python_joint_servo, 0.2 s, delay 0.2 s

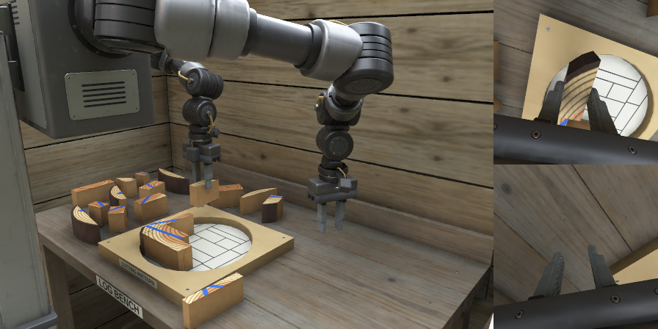R joints 80 25 -114 79 -60 -4 75, 545 -238 109, 0 0 -100, -94 33 0, 34. L joints 80 20 -111 107 -69 -16 9, 432 146 145, 1 0 -100, 22 -97 0, 32. Torso joints 944. Base. Camera -213 -854 556, 60 74 -29, 77 -63 -1
right.servo_j([1.388, 0.435, -1.992, 1.385, -1.056, -0.075, 1.302])
right.gripper.move(0.034)
left.servo_j([1.399, 0.351, -1.937, 1.868, -1.209, -0.282, 0.150])
left.gripper.move(0.032)
torso.move(0.944)
base.move(0.000, 0.000, 0.000)

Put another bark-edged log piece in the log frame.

left.servo_j([1.397, 0.341, -1.940, 1.898, -1.209, -0.291, 0.093])
left.gripper.move(0.023)
